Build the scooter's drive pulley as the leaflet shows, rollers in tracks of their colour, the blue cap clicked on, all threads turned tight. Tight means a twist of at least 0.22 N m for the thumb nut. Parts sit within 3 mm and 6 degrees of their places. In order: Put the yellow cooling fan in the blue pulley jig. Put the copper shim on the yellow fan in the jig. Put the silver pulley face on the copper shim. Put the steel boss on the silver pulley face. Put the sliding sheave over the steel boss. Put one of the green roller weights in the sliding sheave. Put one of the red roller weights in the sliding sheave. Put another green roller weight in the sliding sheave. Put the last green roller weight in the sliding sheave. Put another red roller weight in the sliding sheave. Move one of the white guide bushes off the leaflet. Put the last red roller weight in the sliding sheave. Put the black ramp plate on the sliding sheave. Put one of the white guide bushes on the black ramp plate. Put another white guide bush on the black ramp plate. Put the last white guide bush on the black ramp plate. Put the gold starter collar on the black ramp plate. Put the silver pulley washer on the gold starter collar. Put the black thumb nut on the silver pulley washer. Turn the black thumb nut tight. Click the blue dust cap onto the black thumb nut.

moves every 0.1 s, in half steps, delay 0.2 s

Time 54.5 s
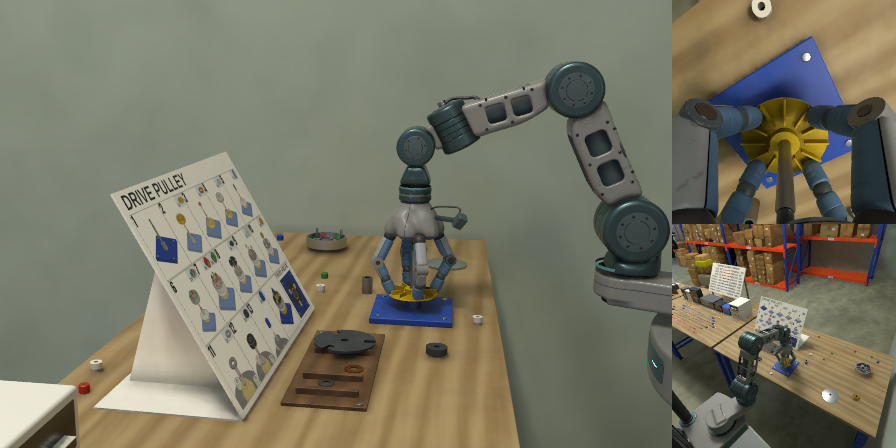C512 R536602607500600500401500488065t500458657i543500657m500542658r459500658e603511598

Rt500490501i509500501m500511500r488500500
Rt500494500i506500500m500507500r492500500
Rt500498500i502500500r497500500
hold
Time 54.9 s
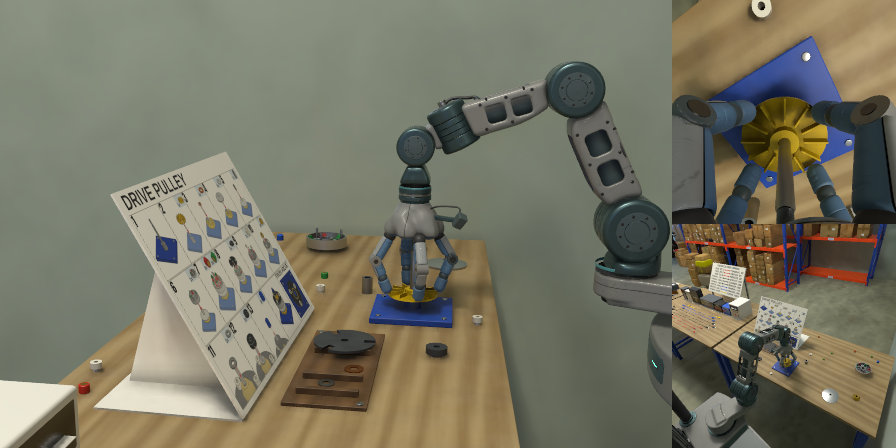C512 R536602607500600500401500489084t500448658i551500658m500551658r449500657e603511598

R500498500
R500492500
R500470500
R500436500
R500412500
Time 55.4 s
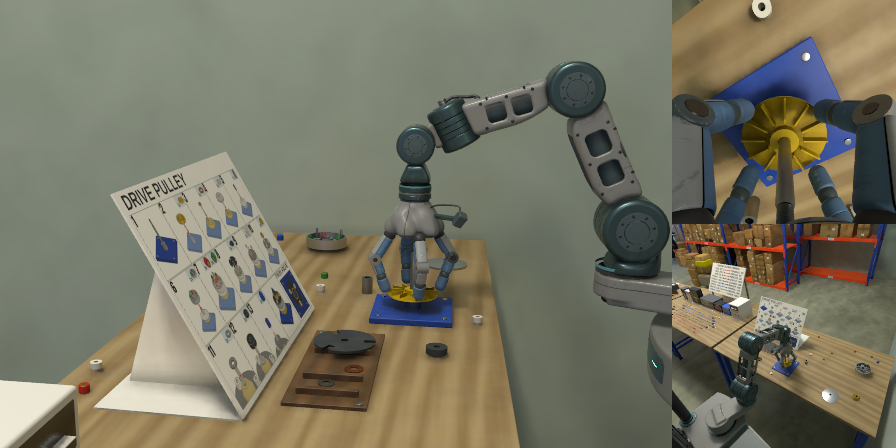C512 R536600607500600500401500488084t500448657i552500658m500552657r448500657e604510597

R500406500
R499406502
R500404500
R500426500
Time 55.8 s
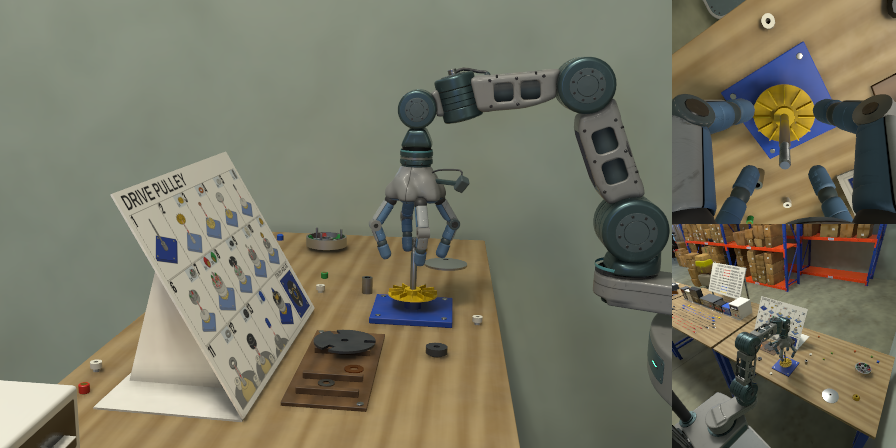C512 R536580607500600500401500489085t500448657i552500658m500552657r448500657e607509596

R500464500
hold
hold
hold
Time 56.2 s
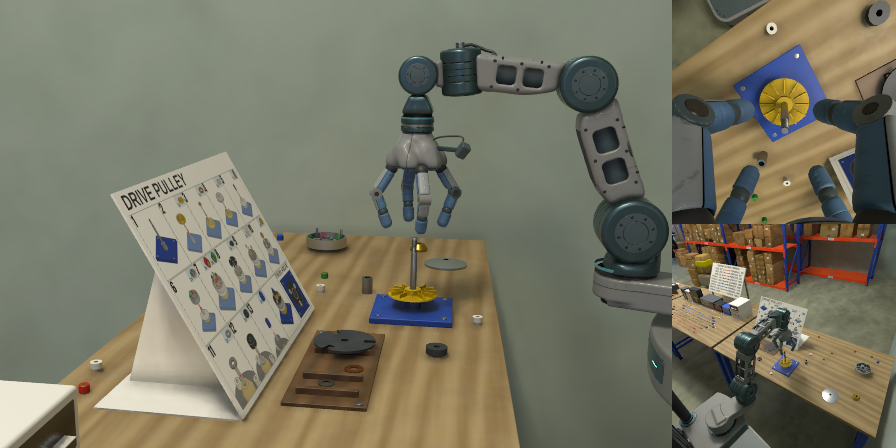C512 R536571607500600500401500489085t500448657i552500658m500552657r448500657e607508596

Rt500510500i494500500m500509500r506500500
Rt500504502i496500501r503500501
Rt500504502m500509500r503500501
Rt500512498i496500501m500509500r504500501
Rt500515497i495500501m500509500
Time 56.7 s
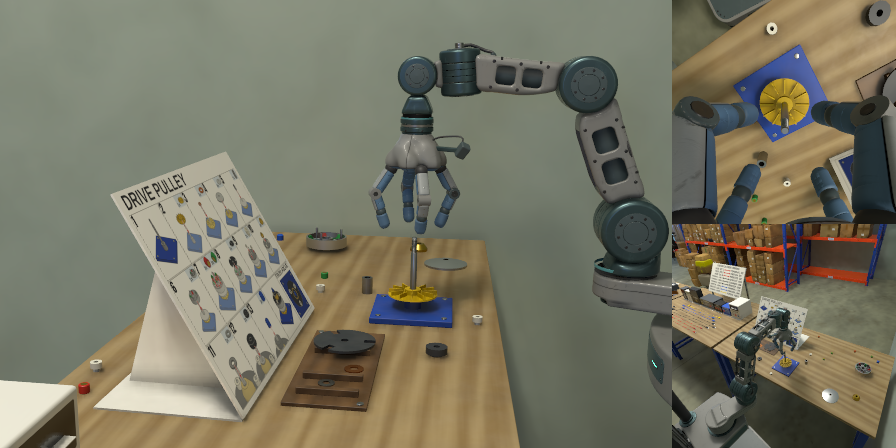C512 R536571607500600500401500488086t500453659i548500658m500559657r452500658e607508596

Rt500515496i495500500m500509499r505500500
Rt500514495i494500500m500509499r505500500
Rt500514494i494500500m500509499r505500500
Rt500512495i494500500m500509499r505500500
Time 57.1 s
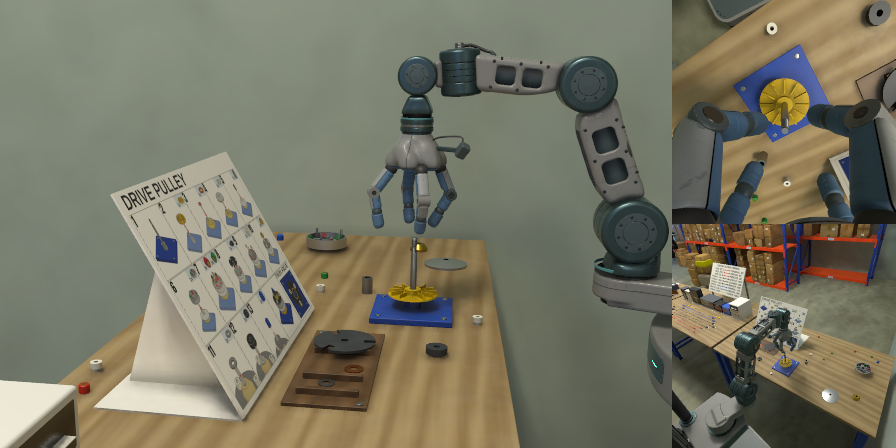C512 R536571607500600500401500488080t500469655i543500659m500569657r456500659e607508596

Rt500510496i494500499m500509498r505500500
Rt500509497i494500499m500509498r506500500
Rt500509497i494500499m500509498r506500500
Rt500508497i494500499m500507498r506500499
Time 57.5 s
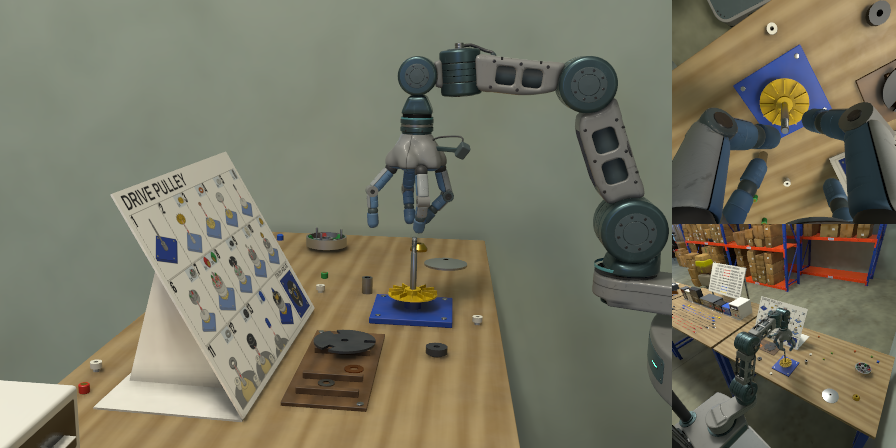C512 R536571607500600500401500488075t500485649i536500658m500579656r462500658e607508596

R499494496500498500500t500509496m500506498r506500499
R495482488500490500500t500508496i497500500m500505499r505500499
R489478474500482500500t500508496
R484484457500474500500t500508496
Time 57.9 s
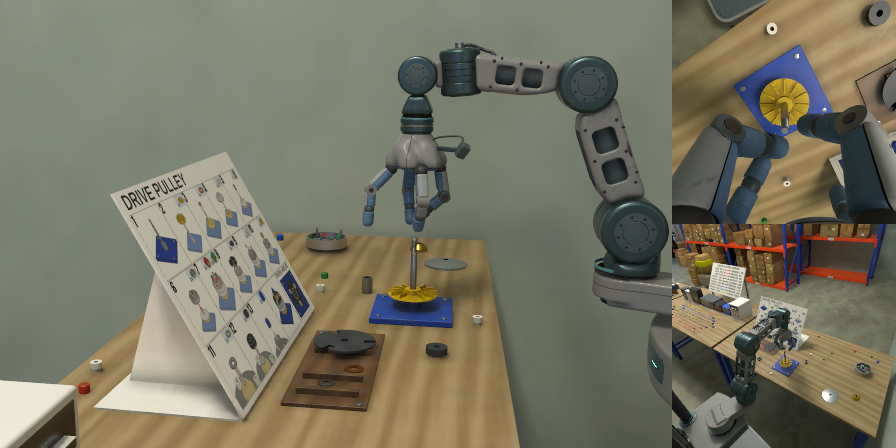C512 R536570607500600500401500487072t500496645i530500657m500588653r469500658e607509595

R480494443500468500500t500508496m500503500
R478502437500466500500t500508495
R476508436500466500500t500508495m500503500
R475512438500466500500t500508494m500503499
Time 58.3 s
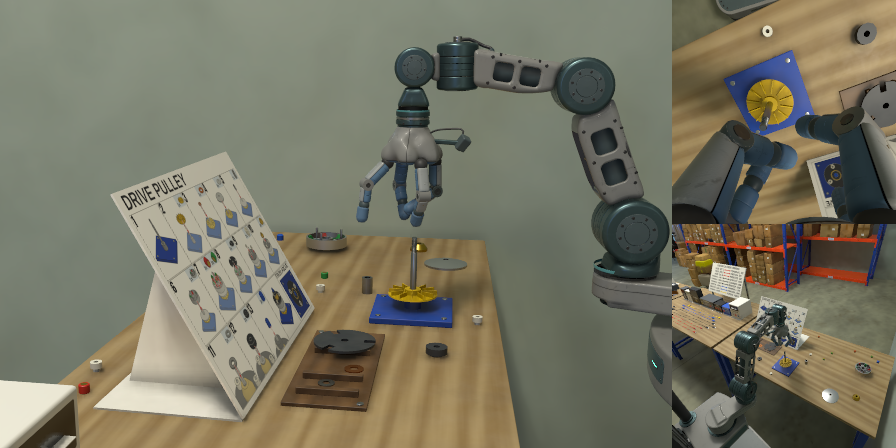C512 R533567598500600500405500468066t500506640i529500658m500592653r471500657e603510592

R477516438500468500500t500508494m500503499
R477518438500468500500t500507494m500503499
R477520440499466502500t500507494
R477522440499466502500t500507493m500502500
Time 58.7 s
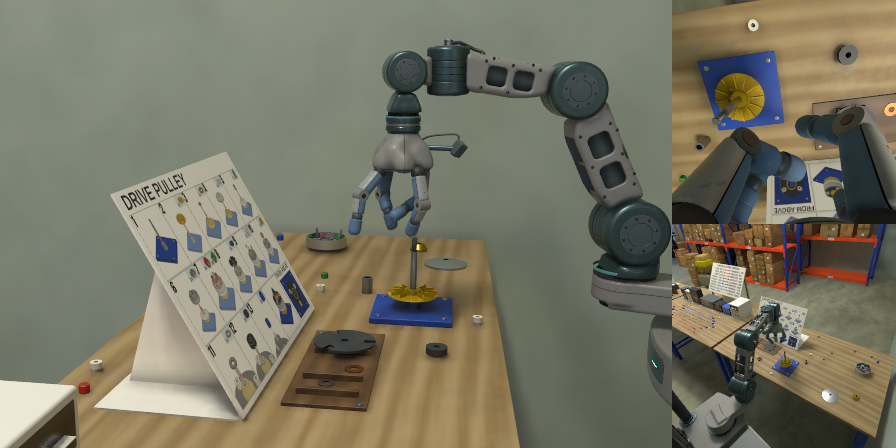C512 R527570584501600500416501446059t500516632i529500658m500595652r471500657e598512587

R479524441500468500500t500507493m500502500
R477524440500468500500t500507493m500502500
R477524440500466500500m500503499
R478524443499466502500m500503499
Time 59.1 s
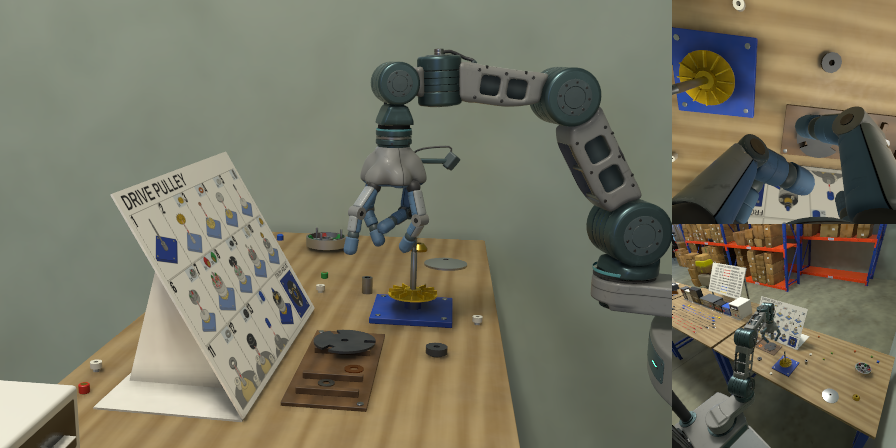C512 R522575572501600500431500427053t500525624i529500658m500598652r471500657e592515581

R478528443499468502500m500503499
R480528442500468500500m500503499
R478530443500466500500m500503499
R478530443499466502500m500503499
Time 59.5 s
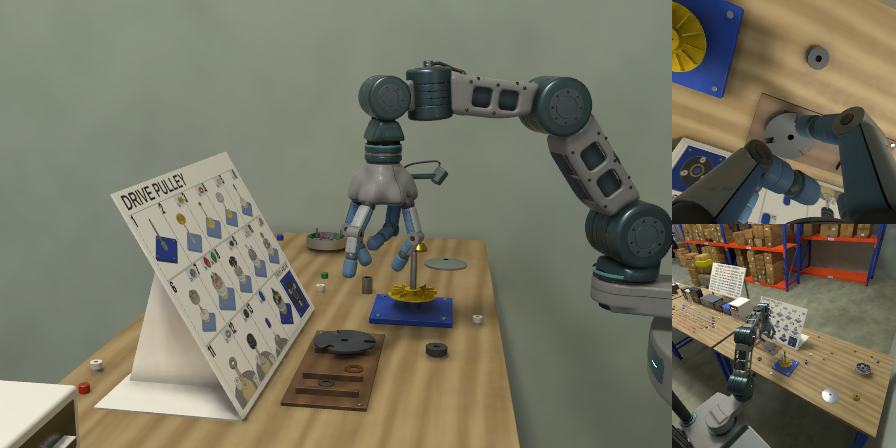C512 R518580560500600500451500413053t500529621i529500658m500601651r471500657e587519575

R479532445499468502500m500503499
R479534445499468502500m500503499
R481536446500466500500m500503499
R481538448500466500500m500503499
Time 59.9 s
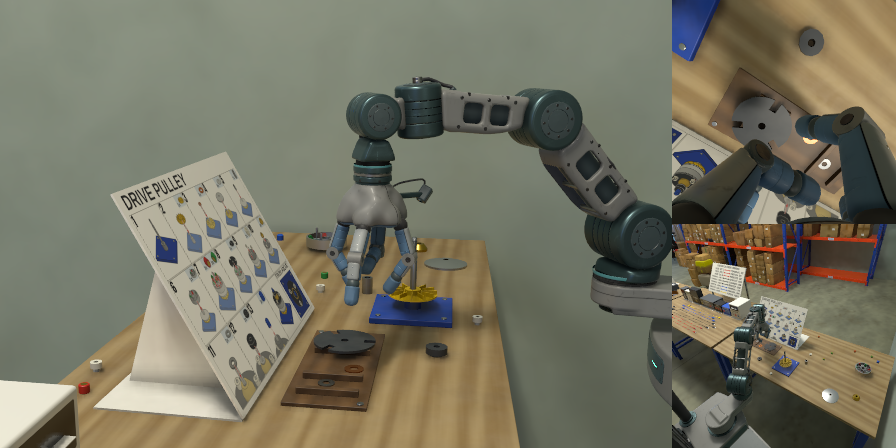C512 R513587548500600500473500404056t500529621i529500658m500604650r471500657e581524568

R481542452500468500500m500503499
R482546457499468502500m500503499
R488544465499470502500m500503498
R492536479499478502500m500504498
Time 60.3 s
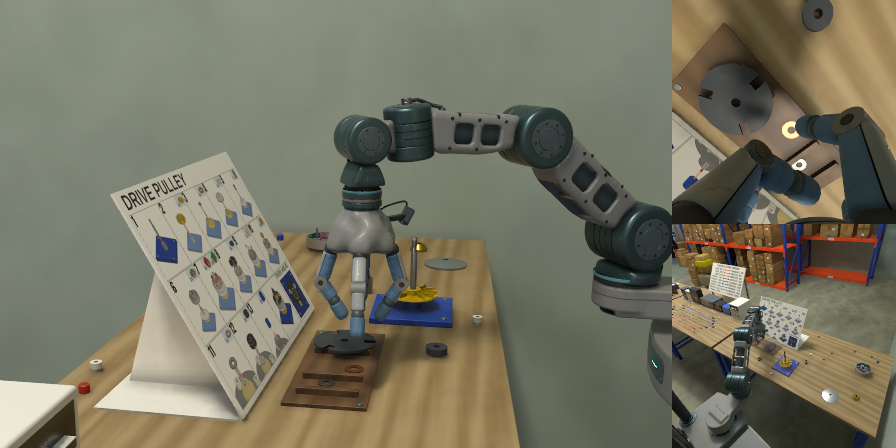C512 R509595537501600500497500400060t500529621i529500658m500608649r471500657e576531560

R497524491499488502500
R499510497500494500500
R500502500m500503498
Rm500503498
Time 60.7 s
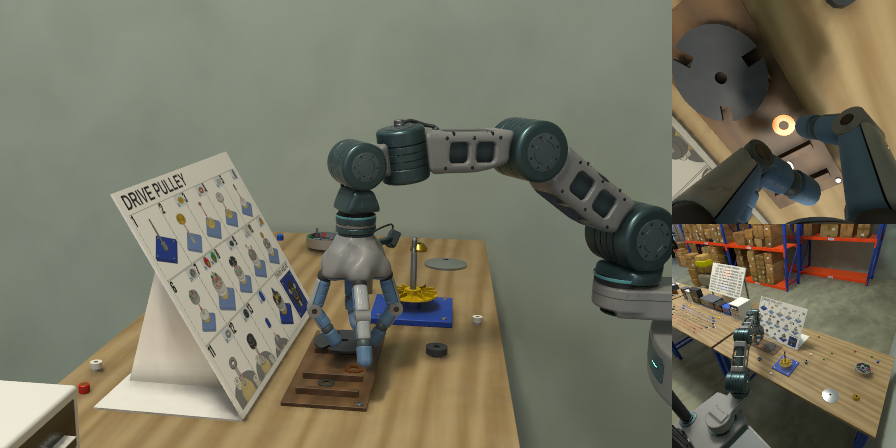C512 R507602533500600500512500401065t500529621i529500658m500612646r471500657e575533559

Rm500503498
R500502500
R500518500
R499534502
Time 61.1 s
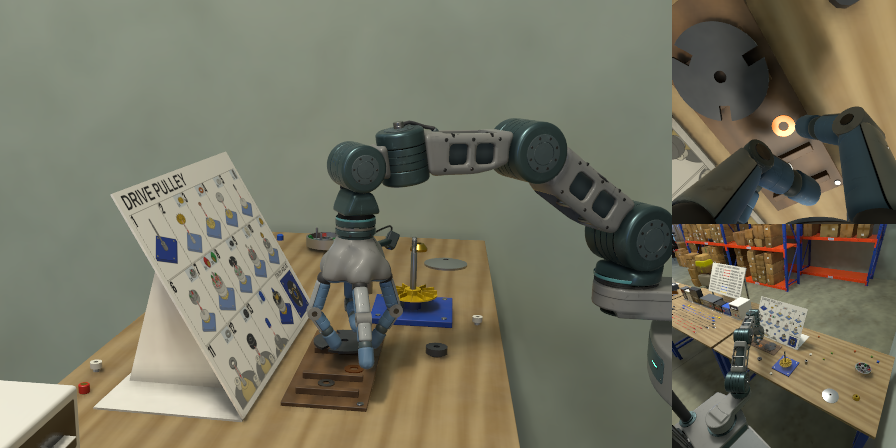C512 R507602533500600500512500401068t500529621i529500658m500615645r471500657e574533558

R499536502
R499526502
R502514501
R500506500
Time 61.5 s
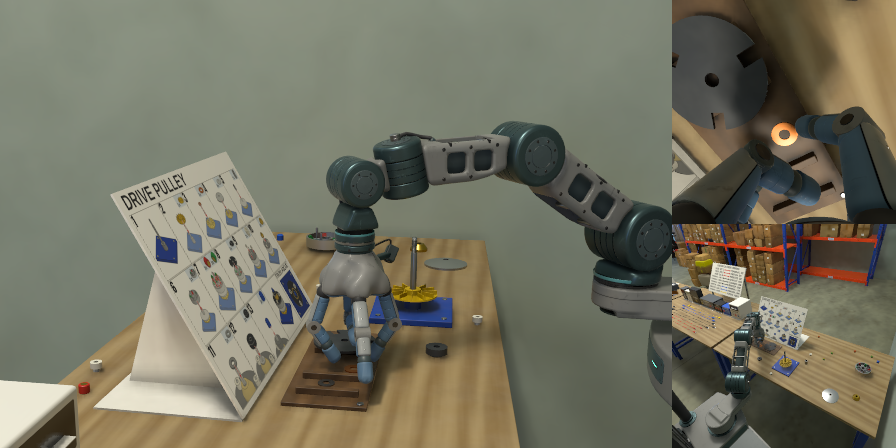C512 R507608533500600500512500401068t500529621i529500658m500616644r471500657e574535559

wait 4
R500498500
hold
hold
R500502500
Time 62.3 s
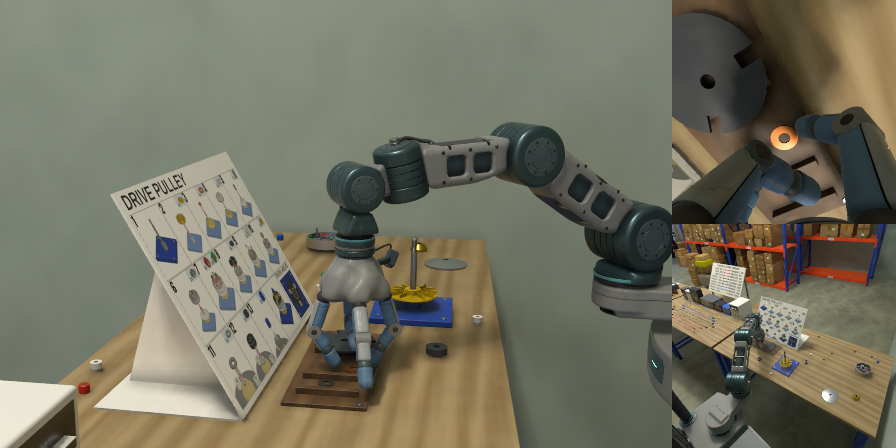C512 R507609533500600500512500401068t500529621i529500658m500616644r471500657e574535559

R500508500
R500512500
R500512500
R500500500
Ri499500500
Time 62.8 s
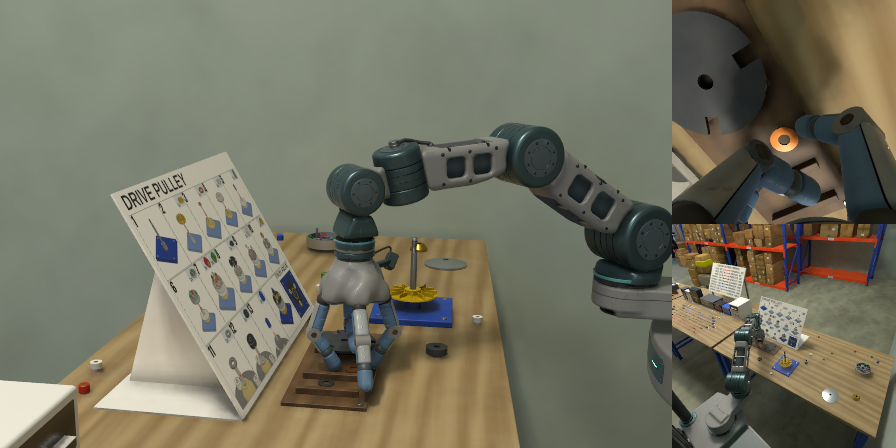C512 R507610533500600500512500401068t500529621i529500658m500616644r471500657e573535559

Rr501500501
hold
Rr501500501
hold
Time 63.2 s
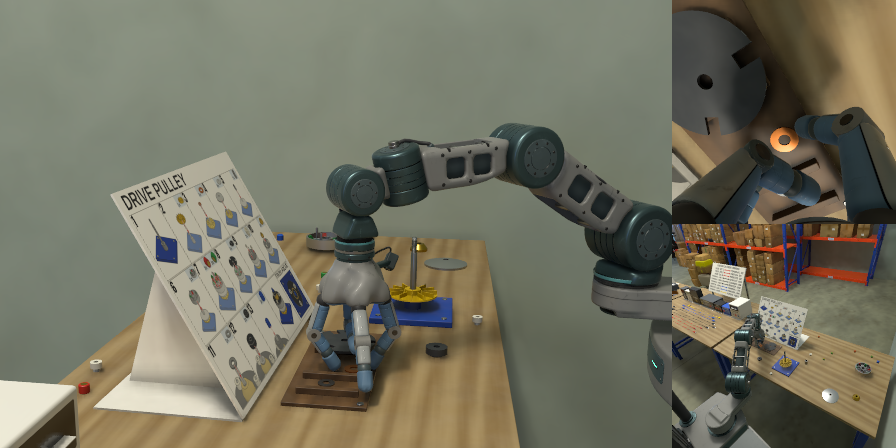C512 R507610533500600500512500401068t500529621i528500658m500616644r472500658e573535559

Ri498500500r500500499
Ri494500501r504500499
Rr506500501
Ri494500501r505500501
Ri494500501
Ri494500500
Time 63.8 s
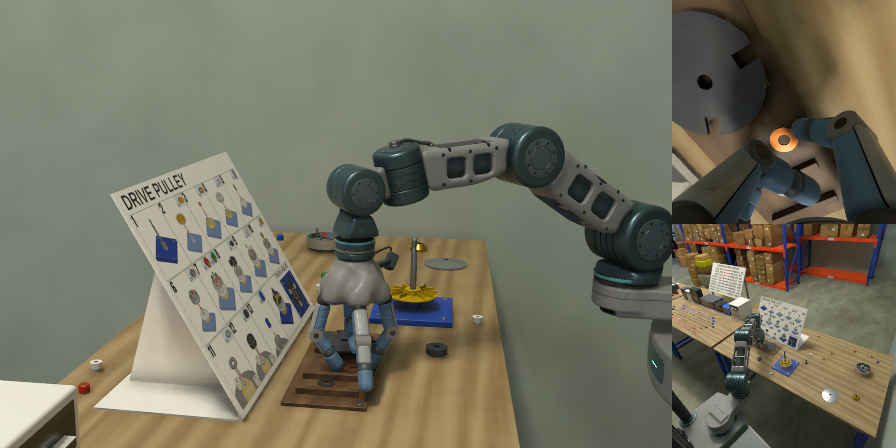C512 R507610533500600500512500401068t500529621i523500659m500616644r476500658e574535559

Ri494500500
Ri494500500r501500500
Ri494500500r501500500
Ri494500499r502500500
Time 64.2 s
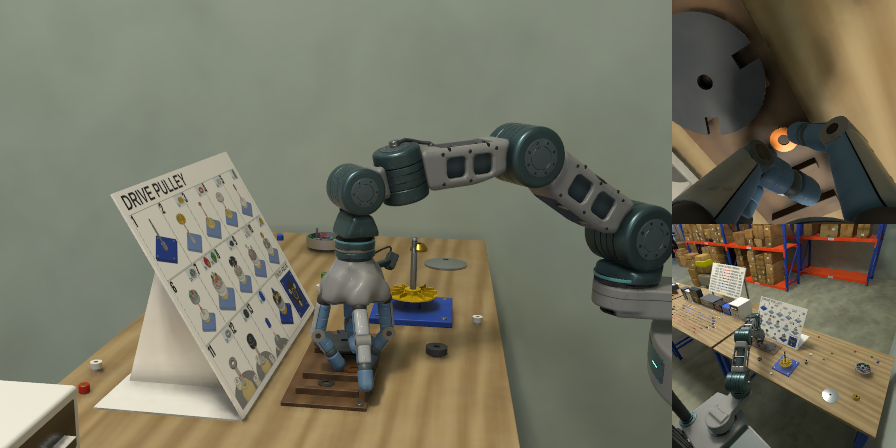C512 R507610533500600500512500401068t500529621i516500659m500616644r478500659e573535559

Ri493500498
Rr502500500
Ri496500499
hold
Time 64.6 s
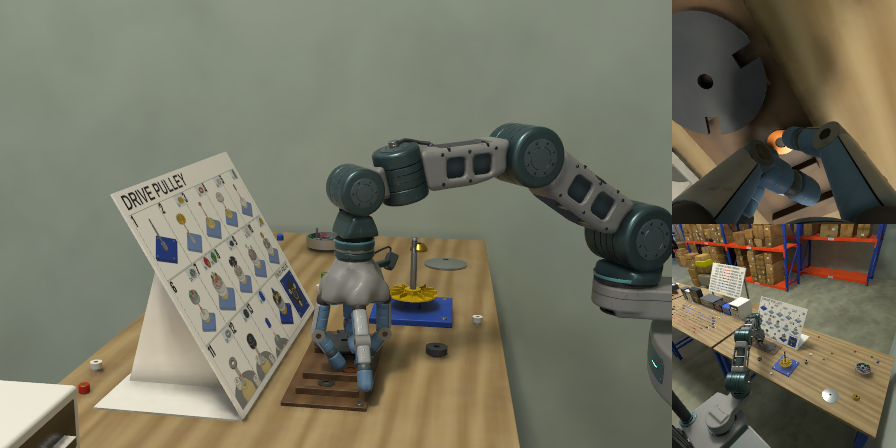C512 R507610533500600500512500401068t500529621i509500658m500616644r480500658e573535559

Ri496500499
R502498501i496500499
R502492501i495500498
R500480500i495500498
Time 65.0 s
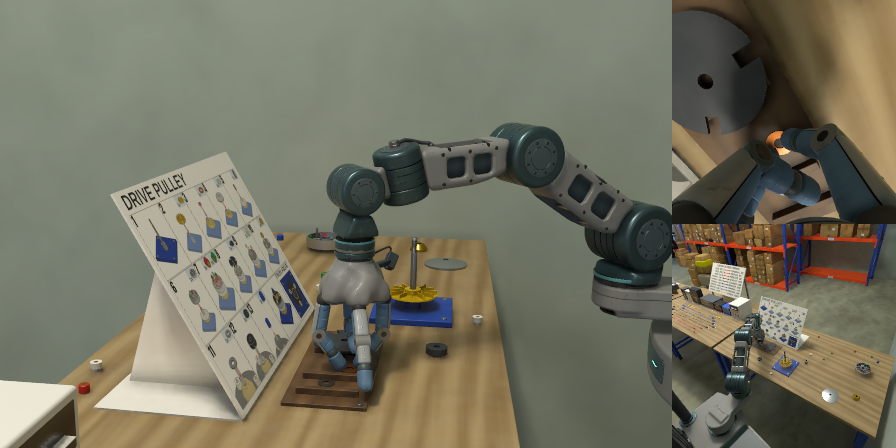C512 R507610533500600500512500401068t500529621i508500658m500616644r480500659e574535559

R500462500r503500500
R500460500i496500499r505500500
R499476502i495500499r504500500
R499492502i497500499
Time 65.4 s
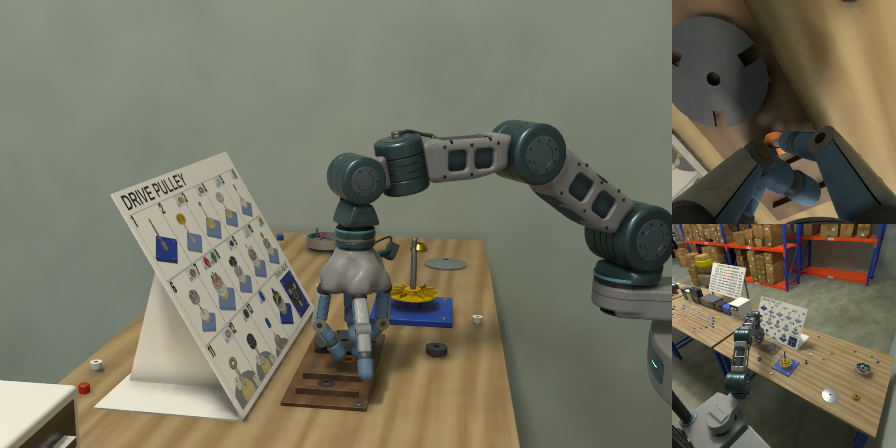C512 R507604533500600500512500401068t500529621i504500657m500616644r481500659e574533559

hold
hold
hold
R498500499
hold
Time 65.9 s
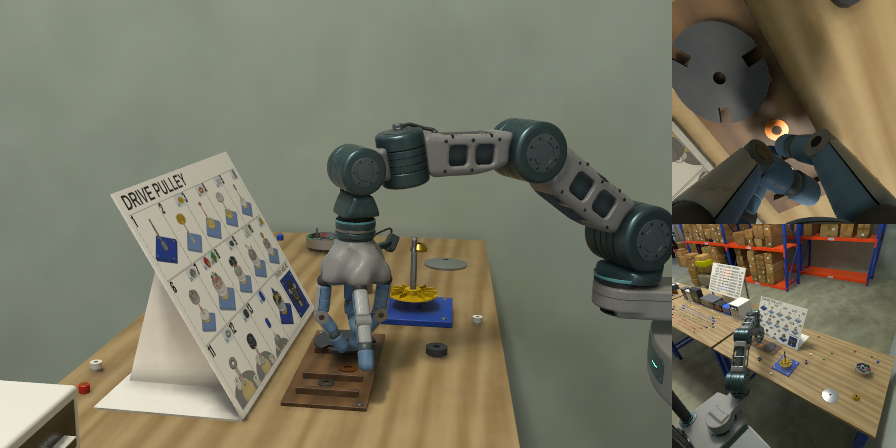C512 R507603533500600500512500401068t500529621i501500656m500616644r482500659e574533559

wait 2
Ri506500501r494500500
hold
Ri506500501r494500500
Ri506500500r494500499
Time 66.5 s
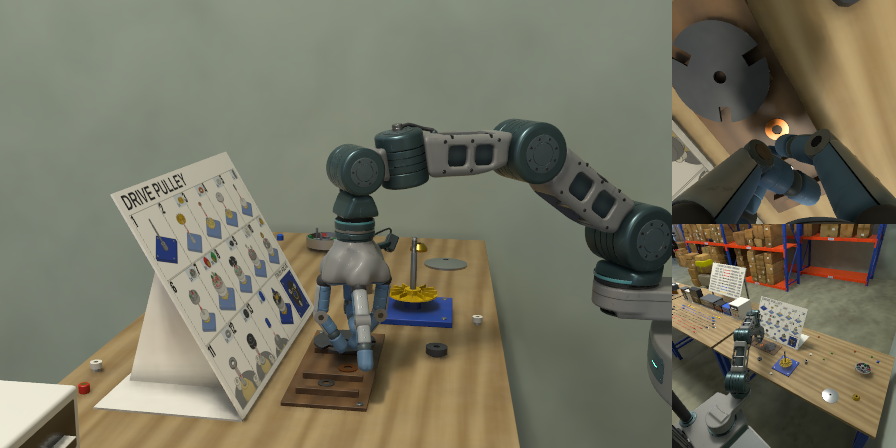C512 R507603533500600500512500401068t500529621i503500656m500616644r480500659e574533558

Ri506500500r494500499
Ri506500500r495500499
Ri506500500r498500499
Ri506500500
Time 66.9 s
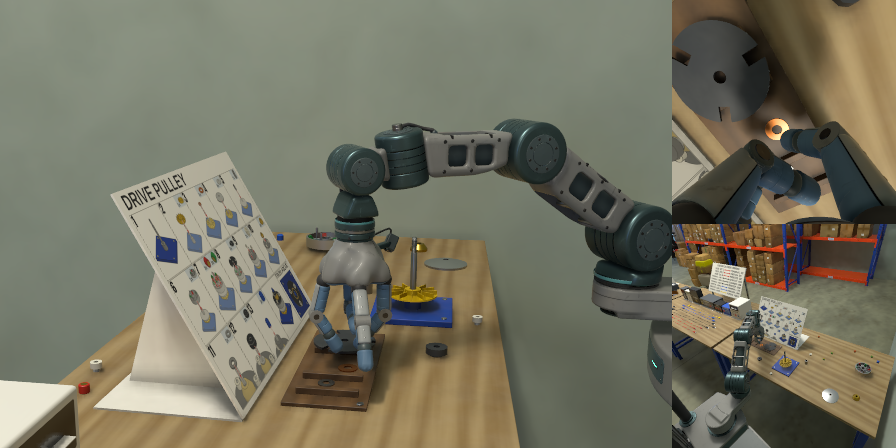C512 R507603533500600500512500401068t500529621i510500656m500616644r473500659e574533558

Ri506500500
Ri506500500
Ri506500500
Ri507500501
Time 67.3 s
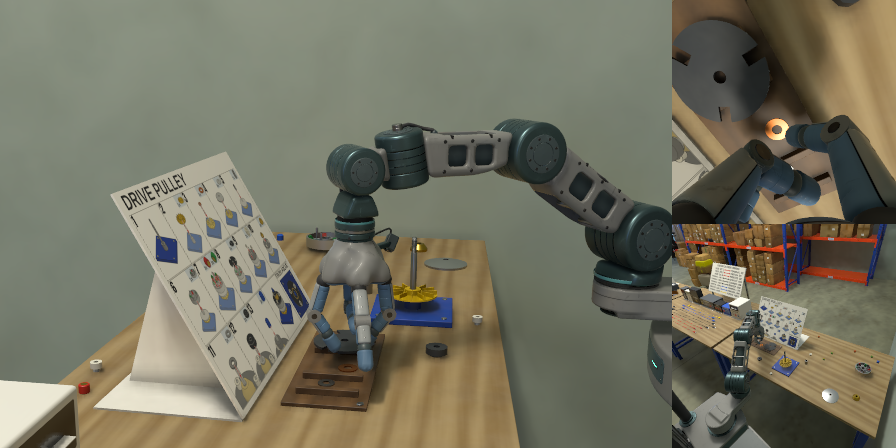C512 R507603533500600500512500401068t500529621i517500656m500616644r472500658e574533558

Ri508500501
R496506501
R486516504
R484522503i502500500
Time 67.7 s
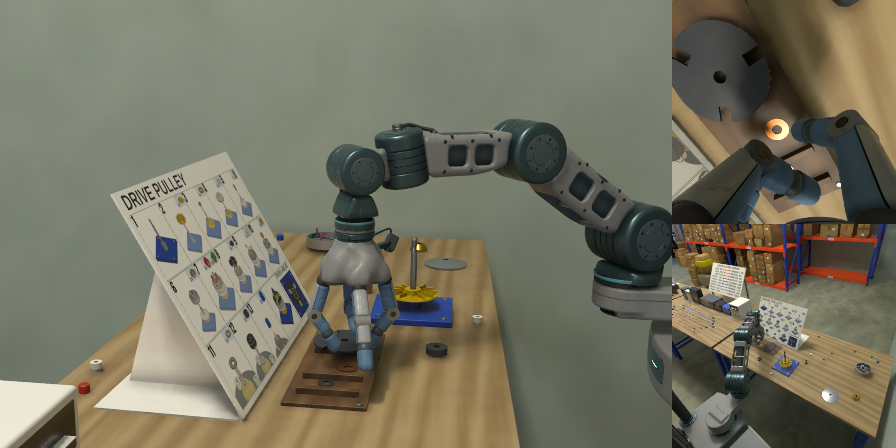C512 R507603533500600500512500401068t500529621i526500657m500616644r472500658e574534558

R491520503499500502500
R497510501
R501504503
hold
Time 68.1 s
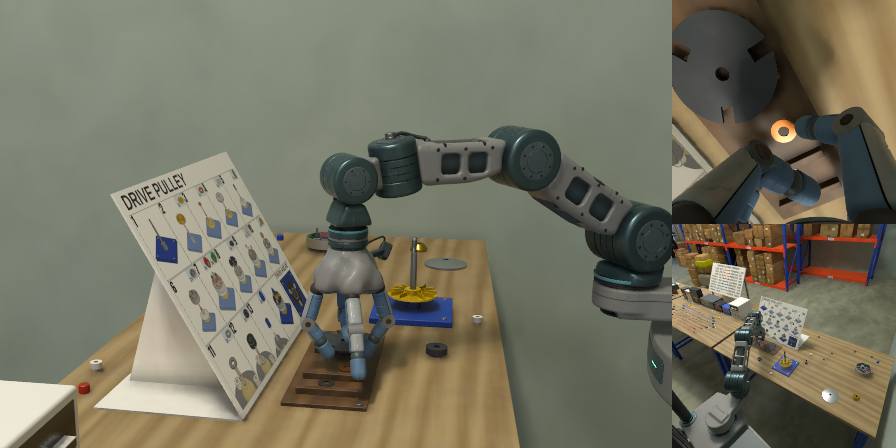C512 R505607534500600500512500401068t500529621i528500657m500616644r472500658e572536558

R500500500
hold
hold
R500504500
R502510501
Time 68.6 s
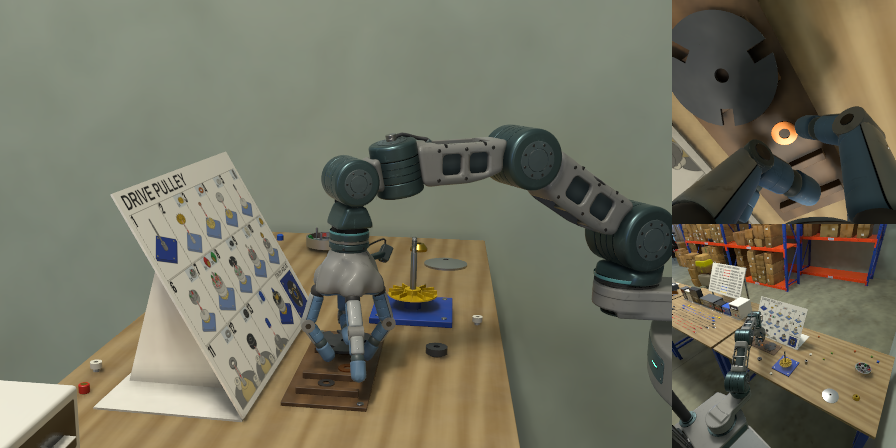C512 R505607534500600500512500401068t500529621i528500657m500616644r472500658e573536558

R502510501
R502508501
R500508500
R500510500
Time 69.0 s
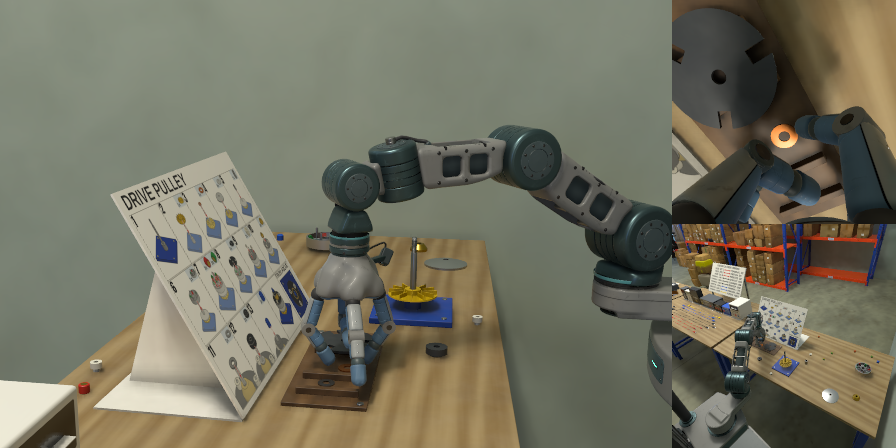C512 R505609534500600500512500401068t500529621i528500657m500616644r472500658e573536559

R500512500
R500510500
R500500500
Ri500500501r499500500
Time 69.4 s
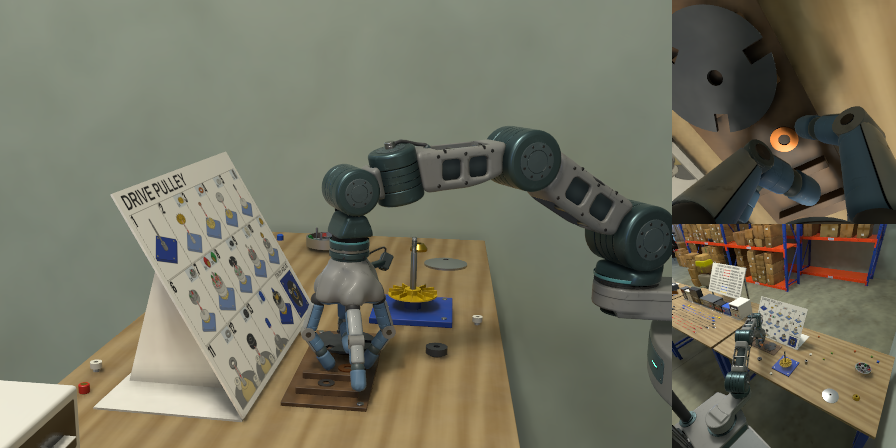C512 R505610534499600500512500401068t500529621i528500657m500616644r472500657e572536559

hold
Rr498500500
Rr499500500
Ri501500500
Ri502500500r501500500
hold
R500502500i503500500
hold
R502504501
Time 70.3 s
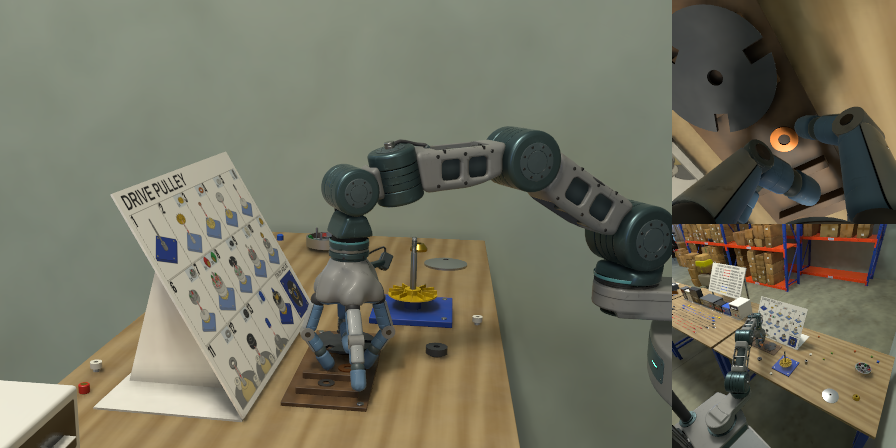C512 R505610534499600500512500401068t500529621i529500657m500616644r472500657e572536558

Ri501500501
Ri500500501
R500504500501500498500
Ri500500502
Rr501500501
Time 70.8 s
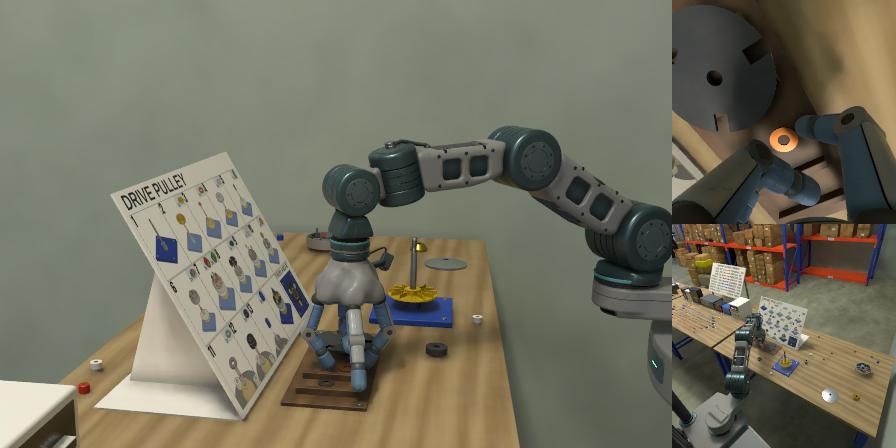C512 R505610534500600500512500401068t500529621i529500657m500616644r471500657e572536558

Ri494500501r506500501
hold
Rr506500501
Ri494500500r506500500
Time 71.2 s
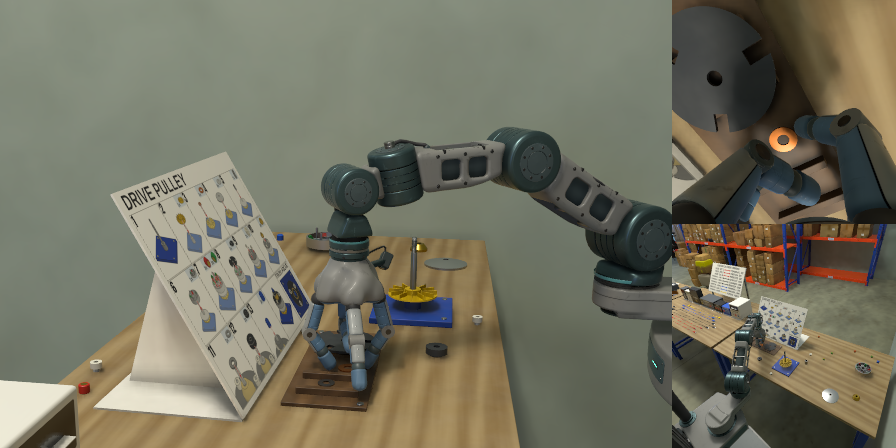C512 R505610534500600500512500401068t500529621i526500659m500616644r475500658e572537558

Ri494500500r506500500
Ri494500500r506500500
Ri494500500r506500500
Ri494500500r506500500
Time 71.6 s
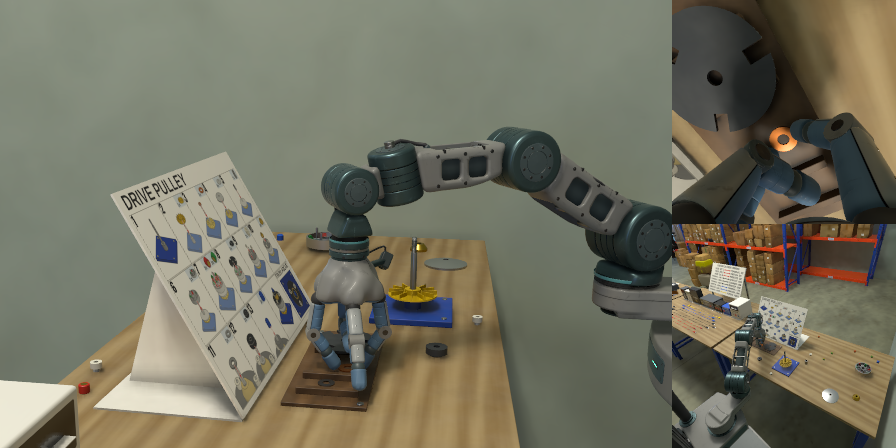C512 R505610534500600500512500401068t500529621i521500659m500616644r482500659e572537558

hold
Ri492500499r509500497
Ri492500498r510500496
Ri492500498
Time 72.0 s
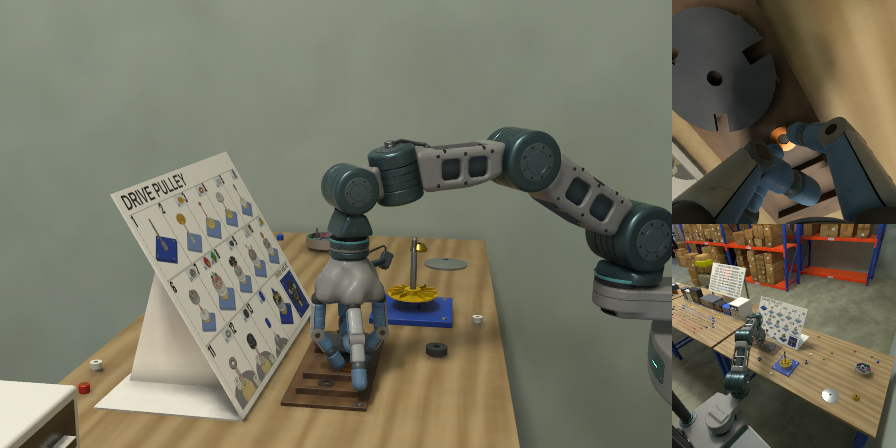C512 R505610534500600500512500401068t500529621i515500659m500616644r487500659e572537558

Ri490500496
hold
R497504501r510500495
R497500501
R499494502
R500488500
R500470500
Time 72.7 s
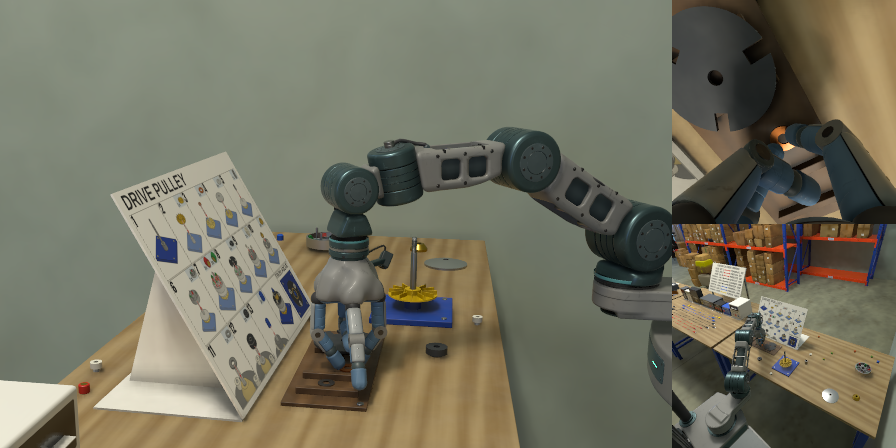C512 R505610534500600500512500401068t500529621i515500660m500616644r487500659e572536558

R500456500
R499464502
hold
R500498500
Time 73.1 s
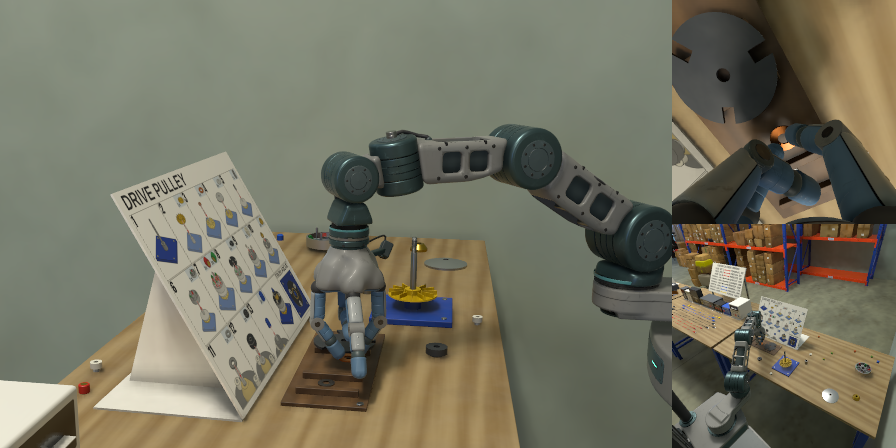C512 R505603534500600500512500401068t500529621i515500660m500616644r487500659e573535558

hold
hold
R507488519
R516474543
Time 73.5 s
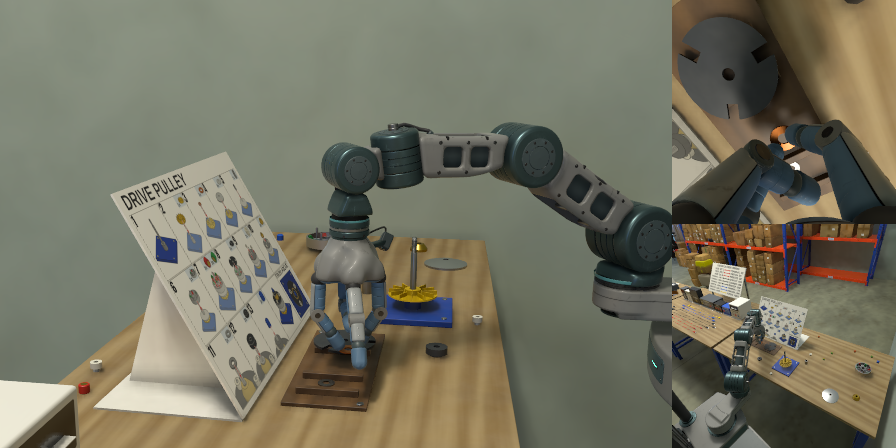C512 R505602534500600500512500401068t500529621i515500660m500616644r487500659e573535558

R530456572
R537448589
R541444597
R543442599
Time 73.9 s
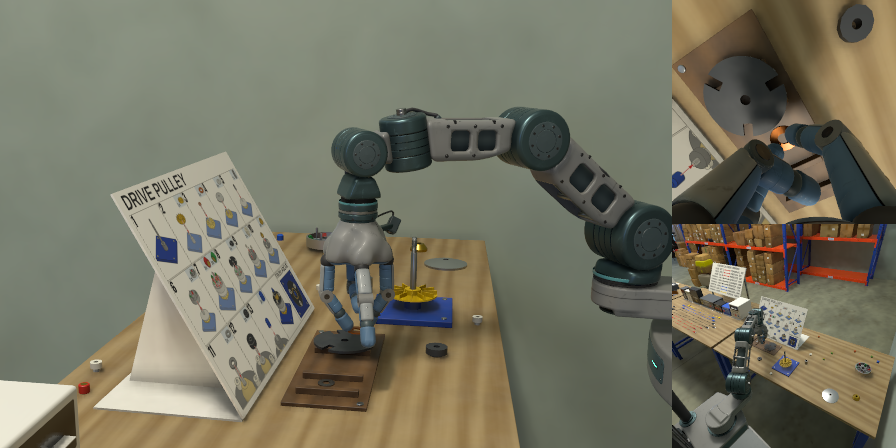C512 R510595547500600500512500401068t500529621i515500660m500616644r487500659e580526568

R543444599
R542446601
R542448601
R542448601
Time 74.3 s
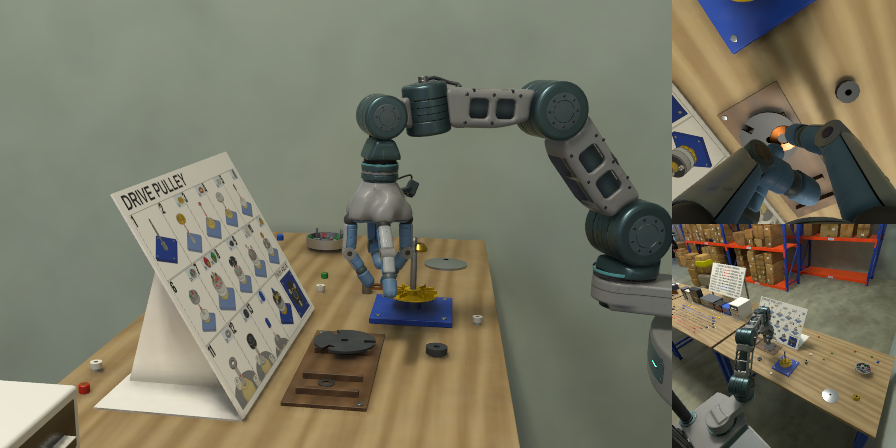C512 R519583568499600500512500401068t500529621i515500660m500616644r487500659e591517581

R544450602
R543454603
R545464606e540490559
R543474603e539494558
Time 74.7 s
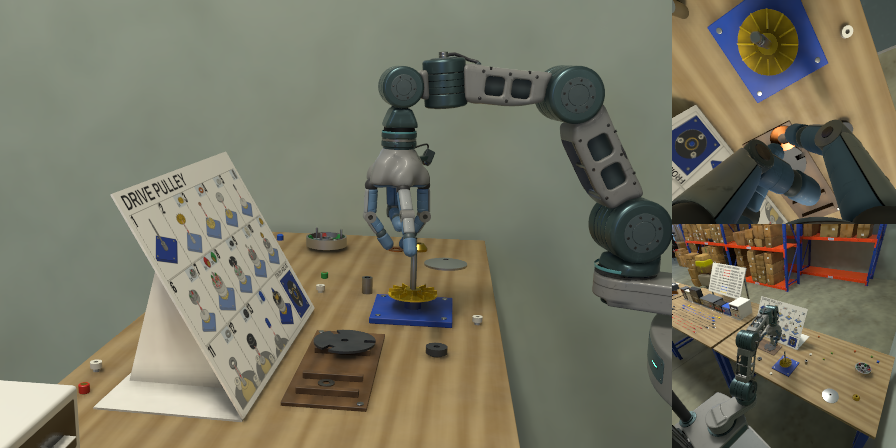C512 R529573589499600500512500401068t500529621i515500660m500616644r487500659e601512592

R533496582e529494541
R521516548e518496522
R509516519e508498509
Re501500503
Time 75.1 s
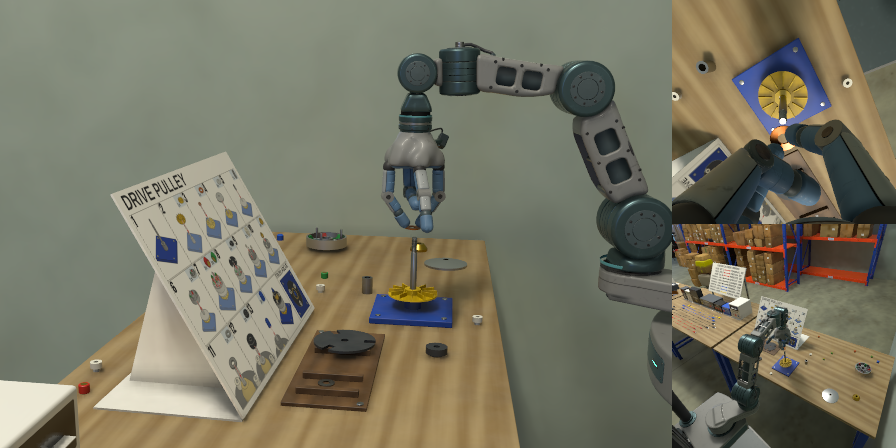C512 R536571606500600500512500401068t500529621i515500660m500616644r487500659e608510601

R500500500
hold
hold
R500502500498500499500
